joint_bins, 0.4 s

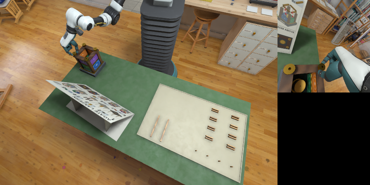R joints 39 28 81 3 -88 33, 569 -494 179, 1 0 -100, 72 -69 1, 11, tips 15 27 124, 15 61 126, 7 45 63, -10 42 56, -22 41 51. Torso joints 352. Base. Camera 1091 93 823, -45 -14 -88, -23 97 -4

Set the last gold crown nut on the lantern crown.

127 128 126 128 130 128 0 127 126 128 128 131 129 128 128 128 128 128 128 128 128 128 128 128 128 128
